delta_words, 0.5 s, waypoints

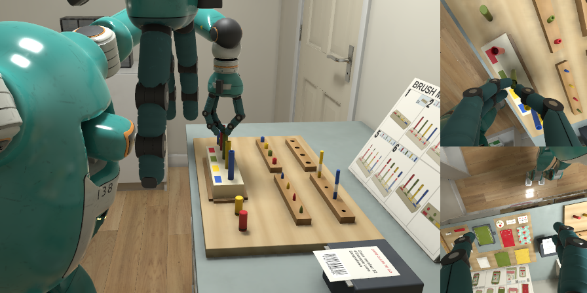R -44 120 336, 0 100 0, 4 0 100, 126, tips 0 -75 146, 12 74 147, -12 74 147. L 17 346 979, 0 100 0, 91 0 -42, 5, tips 0 9 145, 12 -10 145, -12 -17 146. Base. Camera 493, 1 37 93, 100 -1 0

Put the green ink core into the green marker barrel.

R right 0 tipaway 0 L up 4 tipaway 0 open 8t500505500i500495500m500496500 B501500500
